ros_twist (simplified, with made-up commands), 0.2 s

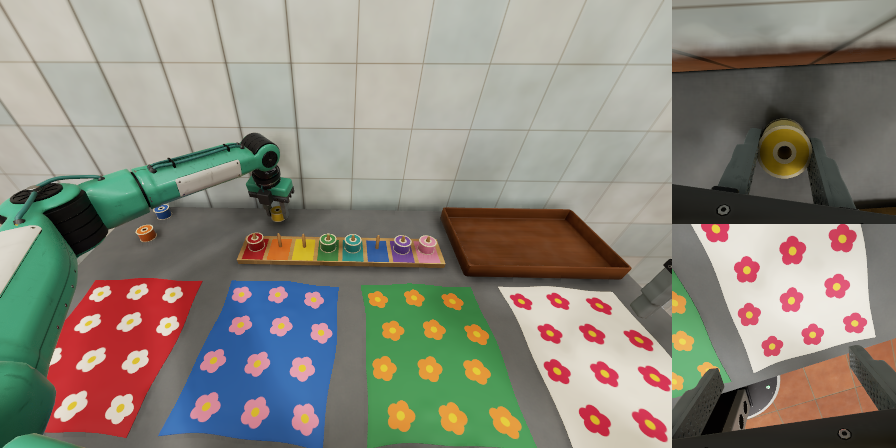R 427 -390 211, 0 0 -100, 0 -100 0, 110. L 740 310 35, 19 0 -98, -6 -100 -1, 40. Base. Head 11 39. Camera 139 17 523, 76 15 -63, 20 -98 0

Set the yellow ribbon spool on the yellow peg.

right_twist: {linear: {x: 0.000, y: 0.000, z: 0.000}, angular: {x: 0.00, y: 0.00, z: 0.00}}
right_gripper: {position: 0.110}
left_twist: {linear: {x: -0.041, y: -0.019, z: 0.170}, angular: {x: 0.00, y: 0.00, z: -0.04}}
left_gripper: {position: 0.035}
cmd_vel: {linear: {x: 0.000, y: 0.000}, angular: {z: 0.00}}
head: {pan: 0.00, tilt: 0.00}
